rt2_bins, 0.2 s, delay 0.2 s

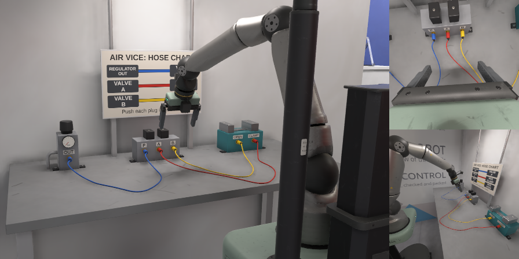R 594 140 174, 43 0 -90, 0 -100 0, 110. Base. Camera -667 639 438, 89 -40 -20, -41 -91 2

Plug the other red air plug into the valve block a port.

1 128 128 128 128 128 128 0 128 128 128
